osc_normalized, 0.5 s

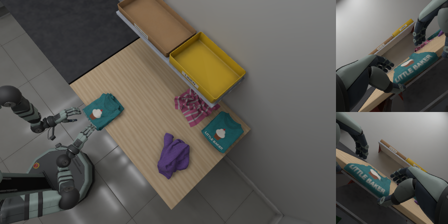R 499 -67 860, 66 35 -66, 69 5 72, 65, tips 13 0 105, 18 79 105, 3 78 105, -11 79 102. L 491 49 859, 71 -24 -66, -68 -1 -73, 57, tips 13 -5 105, 17 -74 105, 3 -74 105, -11 -75 102. Base. Camera 649 -512 1963, 24 22 -95, 78 -62 6

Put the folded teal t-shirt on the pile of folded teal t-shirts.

[-0.015, -0.013, -0.194, 0.041, -0.354, -0.055, -0.74, 0.000, 0.000, 0.000, 0.000, 0.000, 0.000, 0.000, 0.000, 0.000, 0.000, 0.000, 0.000, -0.020, -0.003, -0.195, -0.003, -0.358, 0.027, -0.74, 0.000, 0.027, 0.000, 0.000, -0.022, 0.000, 0.000, -0.023, 0.000, 0.000, -0.029, 0.001, 0.000, 0.000, 0.000]
